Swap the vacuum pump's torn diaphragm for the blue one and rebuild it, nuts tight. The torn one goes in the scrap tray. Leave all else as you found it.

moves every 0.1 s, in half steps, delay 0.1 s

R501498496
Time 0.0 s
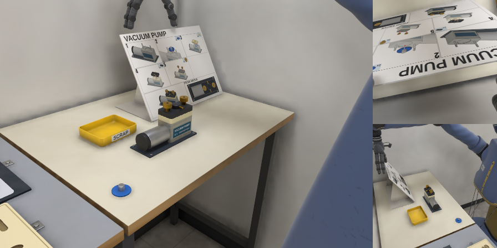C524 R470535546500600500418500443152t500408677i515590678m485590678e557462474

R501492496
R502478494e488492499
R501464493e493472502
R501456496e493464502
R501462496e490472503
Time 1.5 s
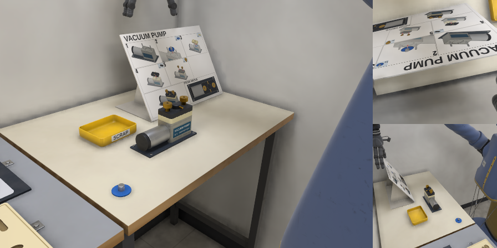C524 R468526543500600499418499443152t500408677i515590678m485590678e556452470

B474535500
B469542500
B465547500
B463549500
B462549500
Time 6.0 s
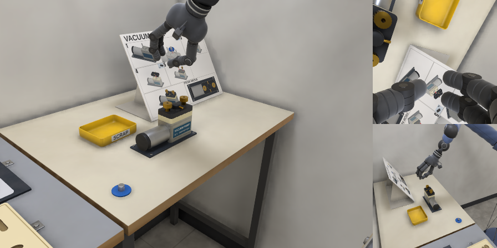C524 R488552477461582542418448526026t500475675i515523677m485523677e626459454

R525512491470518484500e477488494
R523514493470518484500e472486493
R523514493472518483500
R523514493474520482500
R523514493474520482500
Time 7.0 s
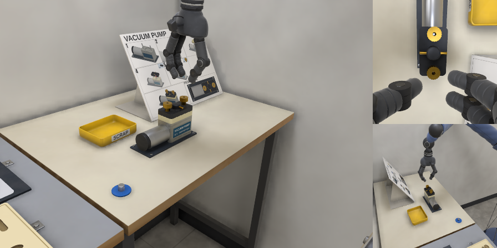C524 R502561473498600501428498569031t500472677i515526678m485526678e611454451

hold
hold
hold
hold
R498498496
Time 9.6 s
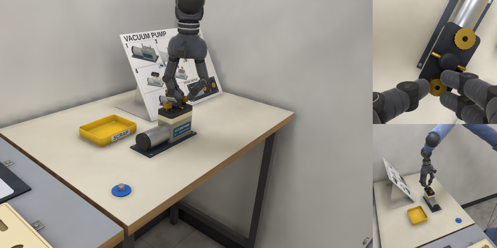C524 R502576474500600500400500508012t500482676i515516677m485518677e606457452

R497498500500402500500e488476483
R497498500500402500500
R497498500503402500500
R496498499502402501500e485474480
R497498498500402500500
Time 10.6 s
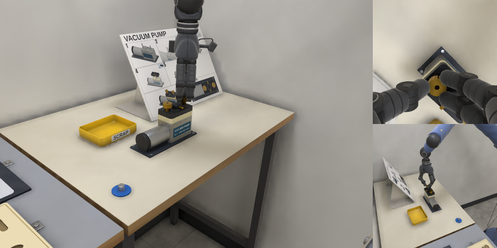C524 R501576475500600500523500403012t500482675i515516677m485517677e598441439

R495498493502400501500
R497500495502404501500
R498498493500406500500e484490488
R498498493501406498500e491500498
R498500493500406500500e496506505
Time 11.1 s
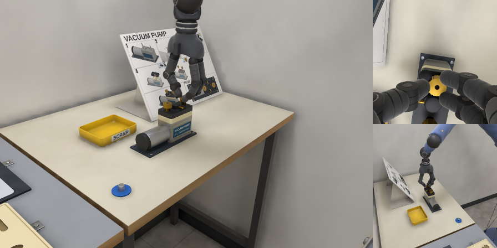C524 R500576475500600500592500460012t500482675i515516677m485517677e594436434

R499500492500406500500e498506506
R499498492500406500500e498506506
R501500493500408500500e498508506
R501500493500408500500e499508504
R501498493500406500500e498506506
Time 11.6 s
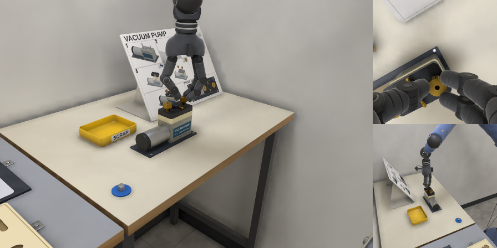C524 R500576474500600500588500547011t500482675i515516677m485517677e594435434

R501500493500406500500e498506506
R502500494500408500500e499508507
R502498494501408498500e499508507
R502500494501410498500e499508507
R501500496500442500500
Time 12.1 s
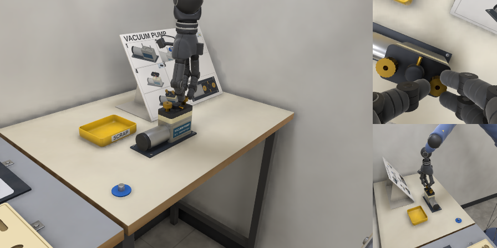C524 R501576473500600501520499598011t500483675i515516677m485517677e594435434

R501500496500480500500
hold
hold
R500498497t500508497i500494498m500493498e502514514
Rt500501500i500499500m500499500e507518521
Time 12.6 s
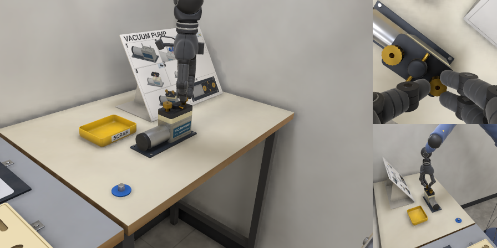C524 R501576473500600501510499599012t500483675i515516677m485517677e595435434

R501496496500500500500t500499500i500501500m500501500e510520520
R501496496500508500500t500498500i500503500m500503500e511526524
R500496497500544500500t500497500i500503500m500503500e517538536
R498494499500582500500t500497500i500503500m500503500
R497496500500598500500
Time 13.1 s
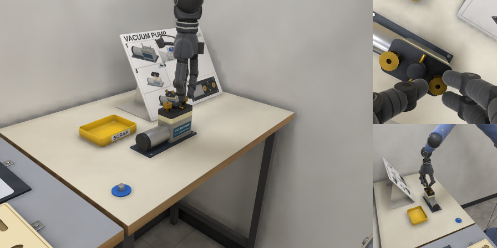C524 R501575473500600500542500591019t500479676i515520678m485521678e600442441

R496496499500600500500
R497496498500598500500t500498500i500502500m500501500
R498496499500598500500t500498501i500503500m500501500e507532523
R498498499500598500500t500497501m500502500
R498498499500598500500
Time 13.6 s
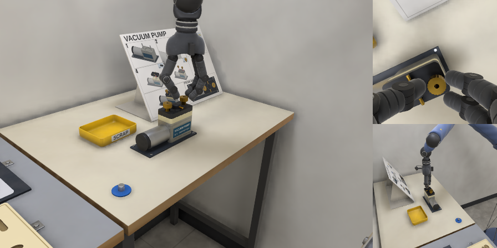C524 R500575474500600500598500519025t500476676i515523678m485523678e603451448

R500498500500598500500m500501500e507532523
R502498501500598500500
R498496499500596500500
R498498499500596500500e504530518
R501498498500598500500
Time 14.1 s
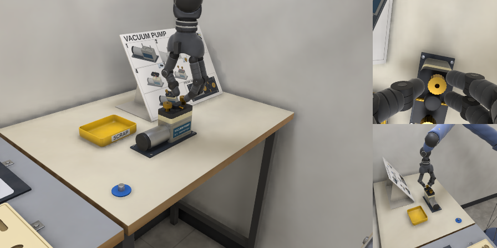C524 R500575475500600500573500432026t500475676i515524678m485524678e605459454

R502498497500598500500
R501496498500596500500e505528517
R501498498500598500500
R502498497500598500500
R502498497500596500500e504526514
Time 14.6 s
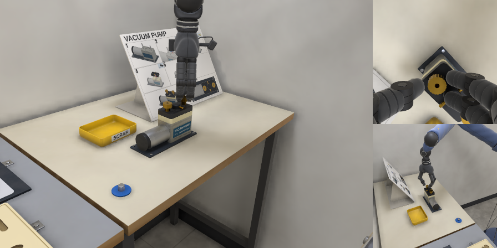C524 R501575475500600500488500401026t500475676i515524678m485524678e608466458

R502498497500594500500
R501496496500594500500
R501496496500594500500e501524511
R501498496500594500500
R501498496499594502500e500522510
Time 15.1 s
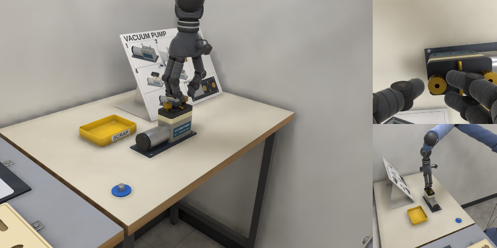C524 R502575475500600501414500448026t500475676i515524678m485524678e609472461

R499500494499592502500
R499498494500590500500e497500500
R499498494500588500500e494490495
R498496493500588500500
R499500494500590500500t500505498i500497499m500496499e501520508
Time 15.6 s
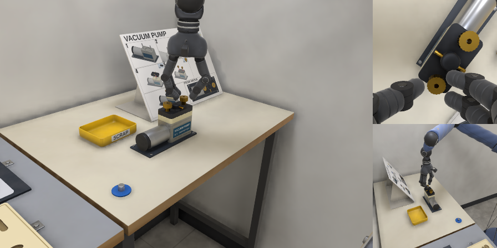C524 R502575474500600500405500532026t500475676i515524678m485524678e609473461

R500500497500590500500t500504500i500497500m500496500
R500500497500560500500t500504500i500491500m500496500e499510504
R498500496500522500500t500503501i500497501m500496501e500494497
Rt500504500i500496500m500496500
R501496496500496500500t500499500i500502500m500495500
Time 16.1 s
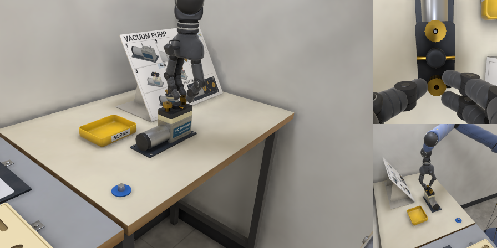C524 R502576474500600500429500570017t500480677i515519678m485519678e609473461

R501498498500468500500t500504498i500496498m500496498
R501498498500430500500t500511496i500491497m500491497e499488494
R501498498500410500500t500517493i500486495m500488495
R498496499500406500500e496482492
R498496499500406500500t500516494i500487496m500489496
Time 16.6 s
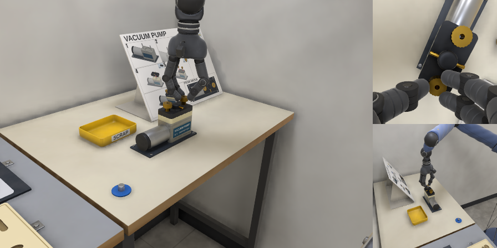C524 R502576474500600500401500515012t500482676i515517677m485516677e609469460

R498498499502406501500
R498498499502406501500e495482491
R498498499501406498500
R497498498501406498500
R497498498500406500500e491480488
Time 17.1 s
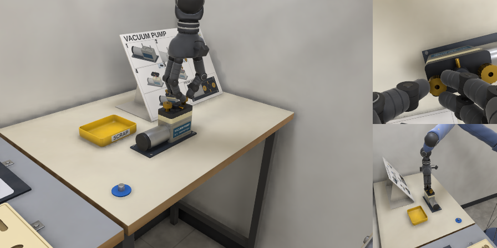C524 R502576475500600500427500432012t500482676i515517678m485516677e607464457

R498498499500404500500
R497498498500402500500
R497500498500402500500e490478484
R498500496502402501500
R498498496502402501500
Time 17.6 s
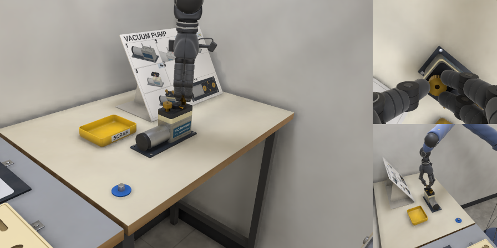C524 R501576475500600500511500401012t500482676i515517678m485516677e605456452

R498500496500402500500e485476483
R498500496501402498500
R498500496503402500500
R499500494500404500500e486478482
R499500494500404500500
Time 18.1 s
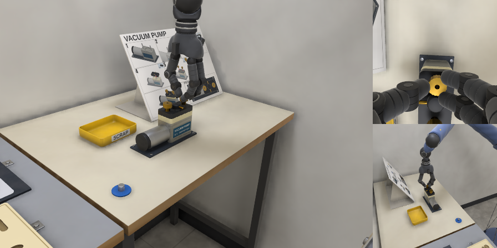C524 R501576474500600500587500451012t500482676i515517678m485516677e601448446

R499500494500402500500
R499500494500398500500e483474476
R499500494500396500500
R501500496500398500500
R501500496500400500500e480474474
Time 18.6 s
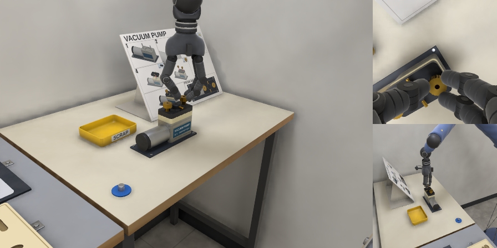C524 R501576474500600500590500544012t500482676i515517678m485516677e597440439

R501500496500402500500
R501500496502406501500e485486483
R502500497502406501500e495498496
R502502497500408500500e499506504
R501502496500440500500
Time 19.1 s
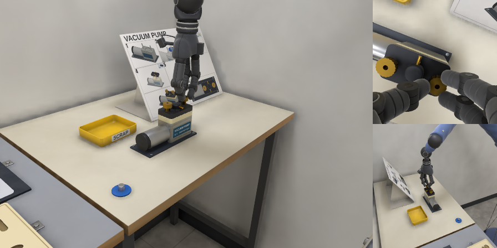C524 R501576473500600500520500598012t500482676i515517678m485516677e595435434

R500500497500478500500
hold
hold
Rt500509496i500492497m500494498e503514515
Rt500502500i500498500m500499500e507520521
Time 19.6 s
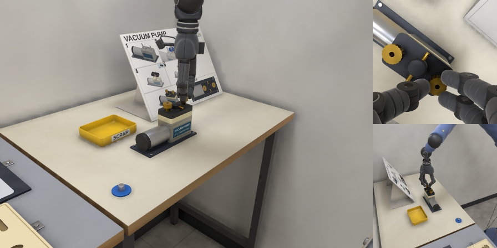C524 R501576473500600500510500599012t500482676i515517678m485516677e595435434

R500498497t500499500i500501500m500501500e507520521
R498496496500508500500t500498500i500502500m500503500e510526526
R497496498500544500500t500497500i500503500m500504500e516540538
R496496499500582500500t500495500i500505500m500505500
R497496498500598500500t500495500i500505500m500505500
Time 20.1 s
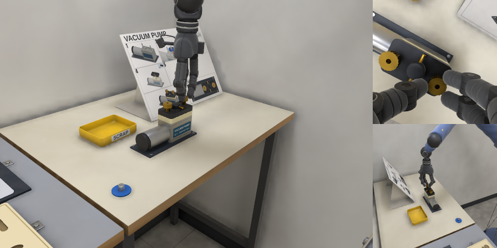C524 R501576474500600500542500591020t500478676i515521678m485520678e600442441

R497494498500600500500
R497496498500598500500
R498498499500598500500e504532524
R500498500500598500500
R498496499500598500500
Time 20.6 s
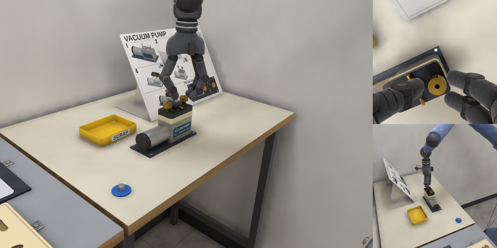C524 R500575474499600500598501519027t500475676i515524678m485524678e603451448

R498498499500598500500
R500498500500596500500e501532521
R500498500500596500500
R500496500500598500500
R503498500500598500500e502530517
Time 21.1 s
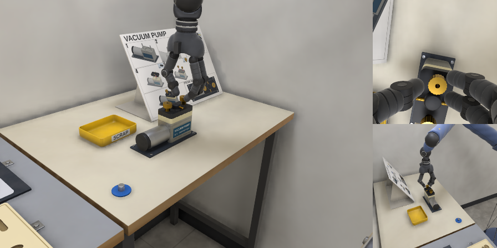C524 R501575475499600500573501432027t500475676i515524678m485524678e606459454

R502498497500598500500
R500496497500598500500
R501498498498598499500e500528516
R502498497498598499500
R502496497500596500500
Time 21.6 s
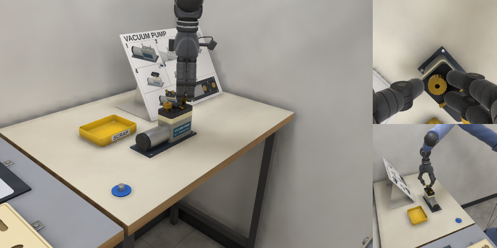C524 R501575475500600500488500401027t500475676i515524678m485524678e607466458

R502498497500594500500e504526514
R501498496500594500500
R501498496500594500500
R501498496500592500500e501522511
R501496496500590500500
